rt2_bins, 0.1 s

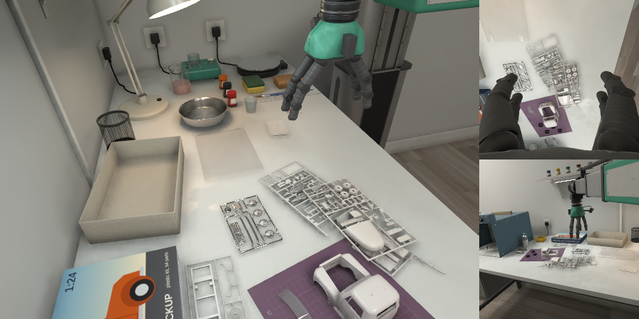R 502 -579 206, 0 0 -100, 0 100 0, 126, tips 18 -74 147, 18 74 147, -18 74 147, -18 -74 147. Camera 978 -850 473, -78 16 -60, 23 97 -4

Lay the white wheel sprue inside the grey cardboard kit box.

0 128 128 128 128 128 128 0 128 129 128 128 127 128 128 127 128 128 129 128
